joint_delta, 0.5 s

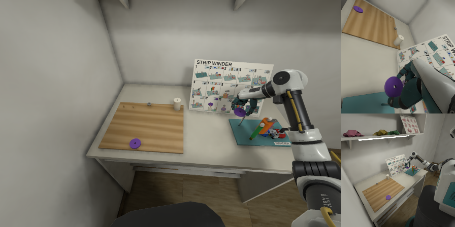R joints 34 49 92 76 -94 -37, 509 -418 140, 0 1 -100, 68 74 1, 36, tips 14 8 125, 15 74 125, 6 45 64, -10 42 57, -22 41 52. Torso joints 317. Base. Head -8 43. Camera 104 -20 598, 68 -10 -73, -14 -99 0

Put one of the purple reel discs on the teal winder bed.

R495501517500500512485t501508500i501492499m500500500r500500500l500500500 B524467471
